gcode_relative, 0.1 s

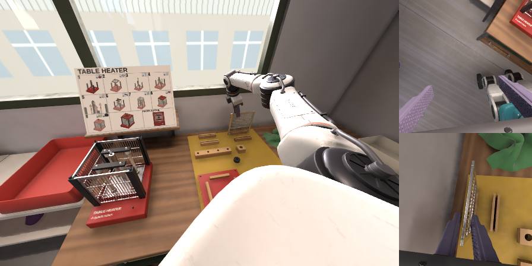R 411 -804 180, -8 -42 -90, -75 62 -23, 22. L 379 330 474, 0 0 -100, 0 -100 0, 128. Base. Head -51 37. Camera 125 -68 590, 50 -62 -60, -78 -63 0

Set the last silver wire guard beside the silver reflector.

T1 G91 G1 X0.0 Y0.0 Z0.0 A0.0 B0.0 C0.0 S0.0
